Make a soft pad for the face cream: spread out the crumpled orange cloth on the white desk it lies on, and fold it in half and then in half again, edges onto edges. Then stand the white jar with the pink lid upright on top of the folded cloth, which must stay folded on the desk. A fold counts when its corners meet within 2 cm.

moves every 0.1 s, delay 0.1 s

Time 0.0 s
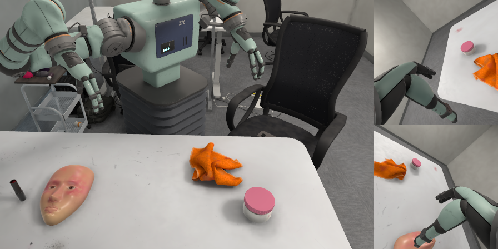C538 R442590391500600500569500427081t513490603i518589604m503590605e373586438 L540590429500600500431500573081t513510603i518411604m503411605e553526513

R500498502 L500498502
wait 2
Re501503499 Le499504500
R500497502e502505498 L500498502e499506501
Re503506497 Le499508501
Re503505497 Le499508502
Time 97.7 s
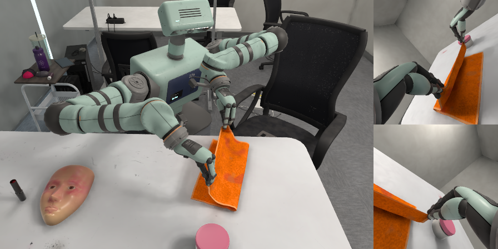C538 R514631364527594479574466442000t512536605i518540605m504541607e414613404 L530631419502593462454534582000t512460604i519457606m504469601e580593499

hold
hold
hold
L500498502
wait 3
R496503503 L498503503
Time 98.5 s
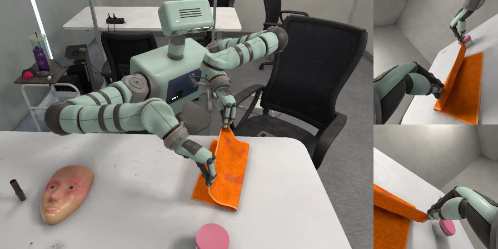C538 R514631364527594479574466442000t512536605i518540605m504541607e414613404 L530631419502593462454534582000t512460604i519457606m504469601e580593499

R492509504 L495509504
R488516505 L491516506e494498496
R485522506 L489521506e489494495
R484524506 L488522506e488496493
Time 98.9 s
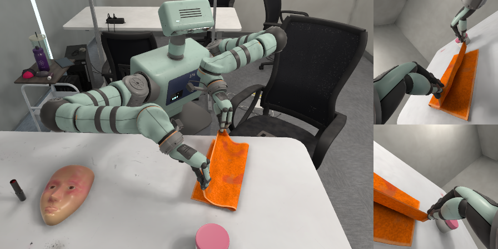C538 R510637365527594479574466442000t512536605i518540605m504541607e411612406 L528637420502593462454534582000t512460604i519457606m504469601e578593498

R486522505 L489521506e489499492
R490518504 L492518505e490497494
R494515504 L494516504
R496510503 L496510503
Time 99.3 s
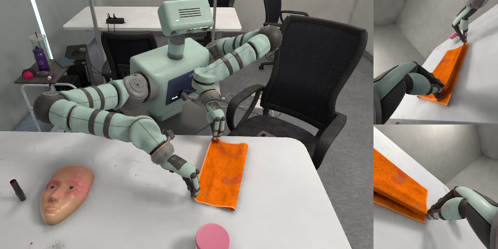C538 R505646367527594479574466442000t512536605i518540605m504541607e405609411 L523646422502593462454534582000t512460604i519456606m504469601e573591495

R498505502 L498505502
R499501501 L500501502
L500499502
hold
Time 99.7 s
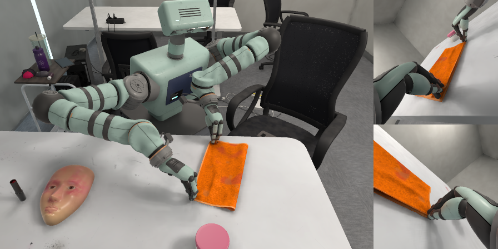C538 R504649367527594479574466442000t512536605i518540605m504541607e404609412 L522649422502593462454534582000t512460604i519456606m504469601e572591494

hold
R500499502m500491495 L500498503t503482492
R499499503t502516494i499493497m499496497 L499498505t502490495i498511495m500494502
R497499504t501500498i500504500m499507499 L498498507t501503499i499500498m500488503
R496499504t501492499i500508500m499509498 L497498509t501509500i499492500m500479505
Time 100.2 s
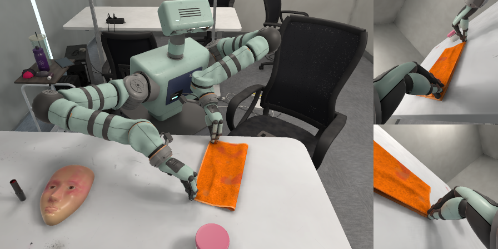C538 R504649367527594479574466442000t512536605i518540605m505541607e404609412 L522649423502593462454534582000t512460604i519456606m504469601e572591494

R496499505t501488499i500513501m500511499 L496498510t500514501i499490500m499481505
R496499505t501487499i499513499m500510499 L497499510t500519501i498492499
R496499504502500501500t500488499i499508500m500505500 L499499508503499500500t499514501i498496499m499491502
R496500502505500502500t500489500i500502500 L500499507506499499500t500505500i499500499
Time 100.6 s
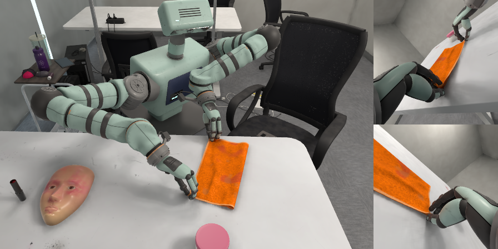C538 R502649369527594479574466442010t513530603i518552606m504552605e403607414 L521649426502593462454534582009t513470604i519447606m504451605e571590494

R496500501507500503500 L500500508509500498500i500501500
R495501501508500503500t500492501 L500500509510500498500t499501501i500502500
R495501502507500503500t499492502i500499500 L500500509509499499500
R496500502506500502500t498486502i500505500m500506500 L500499508508499499500i500501500
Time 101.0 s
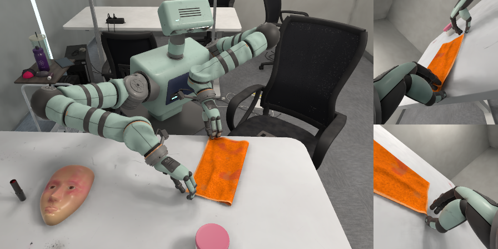C538 R500649369524596489575474439016t514526602i518554606m504554605e403607414 L521649430504596474454525585013t514473604i518446605m503447605e571588495

R498495502t498482502i500508500m500508500 L501495506t498504501
R500489502501500501500t498481502i500507500 L502490506t500501500
R502484501500503501500t499486501 L504485508499498502500t500499500
R505482502501507501500t500501501 L507481509497495505500t500502500i500497500m500497500
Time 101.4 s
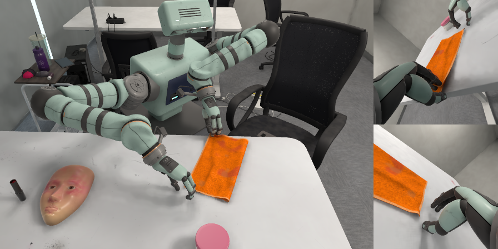C538 R499648369521597494576480438036t513512604i518560606m504560605e403607414 L521648432505598481454519587015t512475605i518447605m503447605e571586496

R508486502502512501500t500508500 L510482510495493507500t500508500i500492500m500491500
R510492501502515502500t501510500 L512485510494491508500t500512500i500488500m500487500
R511495501502517502500 L513487509493489510500i500490500
R511495500501518502500t500503500 L513488508492489510500
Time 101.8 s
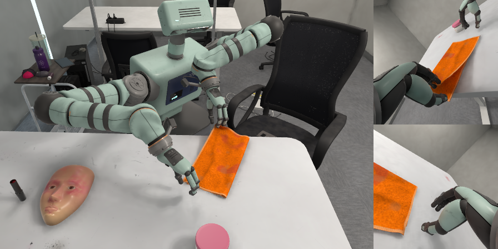C538 R502643369518598494565483426035t512514605i518561606m504562605e407610410 L525641436498597474443520580028t512481605i518441605m503440605e575584502

R512496500502518502500 L513488509492489510500
R512497501502518502500 L513488510493488510500
R511496502502518503500 L513489509493489510500
R511496501502518503500 L512488509493489510500
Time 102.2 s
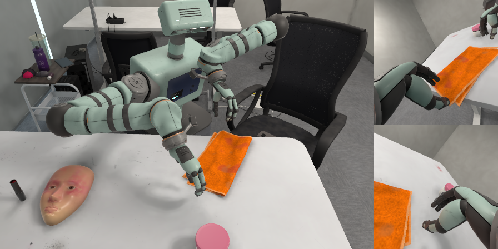C538 R507642369513599493543488410033t513516605i518561606m504562605e417614402 L530636439488592462427518566040t512486605i518435605m503434605e581584508

R511497500502518502500 L512489508493489510500
R511497500502518502500 L511490507494490509500
R511497501502518503500 L507492506495493506500
R511496501502518503500 L505495505497496504500
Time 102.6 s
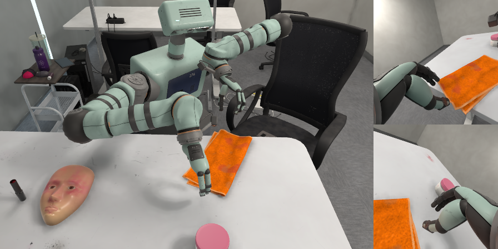C538 R511641368508599494517492402033t513517605i518561606m504562605e430615397 L535631441482585450415512552040t512487605i518435605m503434605e586585513

R511496501502518502500 L502497503499498502500
R511497501502518502500
R510497500502517502500
R509497501502516502500
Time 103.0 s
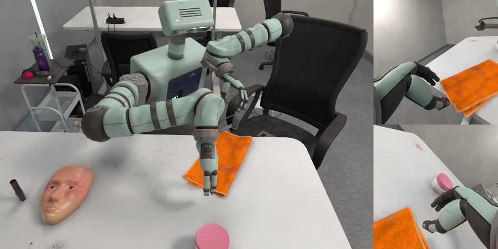C538 R516640368503600496490496401033t513517605i518561606m504562605e444611396 L537630442481583447413511548040t512487605i518435605m503434605e587585514

R507497501502512502500
R505497501501507501500
R502497502500504500500
hold
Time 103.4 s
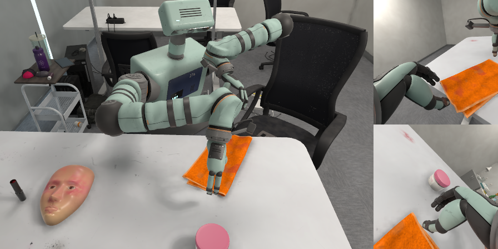C538 R520640368499600499472499404033t513517605i518561606m504562605e452607397 L537630442481583447413511548040t512487605i518435605m503434605e587585514

hold
hold
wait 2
R500499501
hold
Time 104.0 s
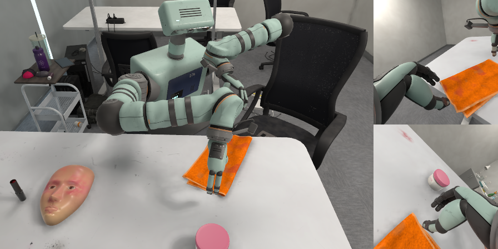C538 R520640368500600499470499404033t513517605i518561606m504562605e452606397 L537630442481583447413511548040t512487605i518435605m503434605e587585514

hold
R500498502
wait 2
R499498503500497500500t500504500i500496500m500496500 L499500502500502498500t500494500i500505500m500505500
R497498504499493500500t500505499i500496499m500499500 L498501503500503495500
R495498505499489500500t500502500i500497500m500499500 L495502503501505492500i500505500m500505500
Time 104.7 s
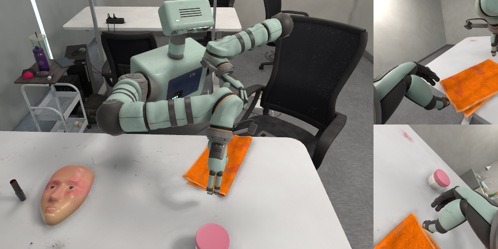C538 R520640368500600499471499404033t513517605i518561606m504562605e452607397 L537630442481583447413511548040t512486605i518435605m503434605e587585514

R493499507499486500500t500503499i500497499m500499500 L493504503502508489500t500498500i500501500m500501500
R492499507499483500500t501509498i500494499m500497499 L493505503502509486500t501492498i500505499m500503499
R491498508500482500500t500501500i500499500m500501500 L493505504502510485500t500498500i500501500m500501500
R492498508500482500500t500506499i500496500m500498500 L492505504503510486500t501492498i500505499m500503499
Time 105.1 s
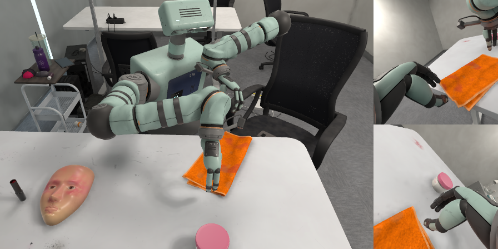C538 R517640370500600497493497400023t513522604i518556605m504559605e445610396 L535633443490587451422524558028t513480604i518440605m503439605e583582513

R492499508499482500500t499496501i500503501m500499501 L492505504503510486500t500503501i500500501m500501501
R492499508499482500500 L493506504502510485500m500501500e491497494
R492498508499482500500t500496501 L493506505502510485500
R492498508499481500500 L493506504502510486500i500499500
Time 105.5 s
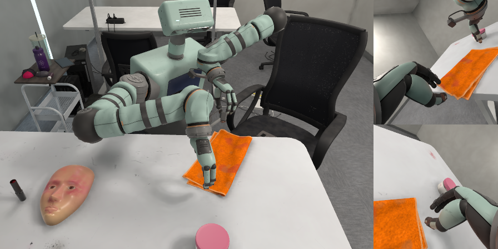C538 R514640373501600496517496402020t513524604i518555605m504558605e435614396 L532635444501589455437535569022t513477604i518443605m503441605e579579511

R492498508500481500500i500501500 L493506504502510486500
R492498508500482500500 L493507504502509487500
R492499508499482500500 L494509503502507489500
R492499508499482500500 L496512501502505492500
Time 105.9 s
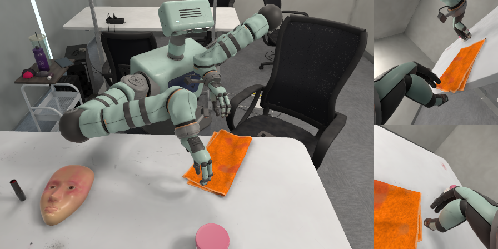C538 R510640376502600495547495412024t513521604i518557605m504557605e425615399 L529639445515589457460545579026t513480605i518441605m503441605e573576509

R492499508499481500500 L499514500501503495500
R492498508500481500500 L501512499
R492498508500482500500 L501508500e497502495
R492498508499482500500 L500504501500500500500e496500497
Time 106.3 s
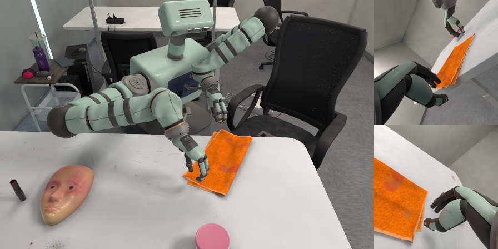C538 R506640379504600495570494429024t513521604i518558605m504557605e415614403 L528645445521588458468547582026t513480605i518441605m503441605e570577505

R492498508499481500500
R492499508499481500500
R492499508499482500500
R492499507499482500500
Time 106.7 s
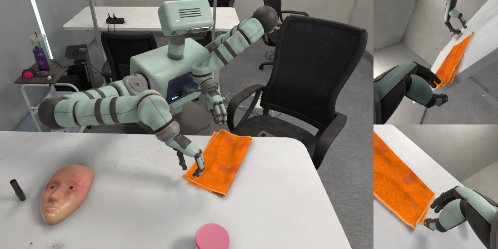C538 R503640382505600494587493452024t513521604i518558605m504557605e408611408 L528647445521588458468547582026t513480605i518441605m503441605e569577504

R492500507499483500500
R494504506500486500500
R496507505500490500500
R498508503500494500500
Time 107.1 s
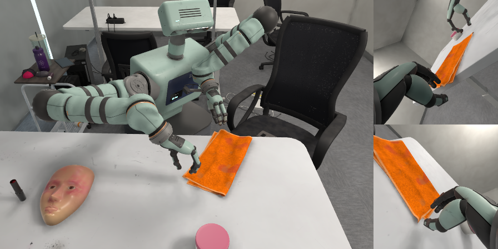C538 R499641384507600495596492475024t513521604i518558605m504557605e404608413 L528647445521588458468547582026t513480605i518441605m503441605e569577504

R499507502
R499503502
hold
hold
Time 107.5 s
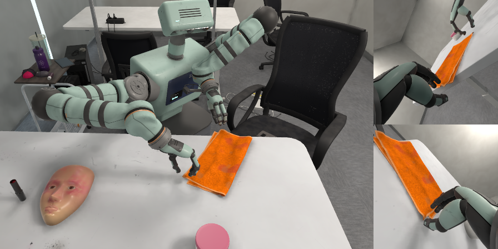C538 R499645385507600496598492480024t513521604i518558605m504557605e404607413 L528647445521588458468547582026t513480605i518441605m503441605e569577504

hold
R501501502499503500500 L501501497
R501503502499506500500 L503504492
R501505503500509500500 L504506489e499504495
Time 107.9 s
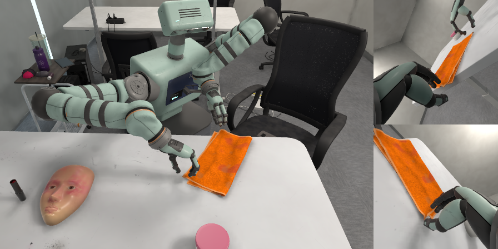C538 R499646385507600495597492477024t513521604i518558605m504557605e403607413 L528647443521588458468547582026t513480605i518441605m503441605e569577504

R502507504500511500500 L505506486e496502495
R501507504500507500500 L505503486e498503496
R500505502500503500500 L505501488
R500504502 L504500491
